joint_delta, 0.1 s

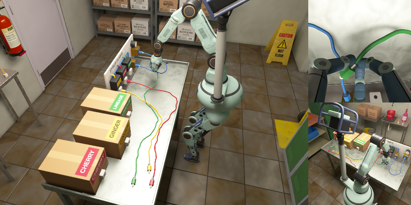R joints -1 21 120 -1 23 -60, 431 5 80, 13 -1 -99, 47 88 6, 4, tips 0 -17 145, 3 3 145, -8 5 142. Torso joints 275. Base. Camera -135 1392 1154, 28 -67 -69, -93 -38 0

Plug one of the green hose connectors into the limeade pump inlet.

R487521466527509400504t500519490i478486481m517490488 B500500500
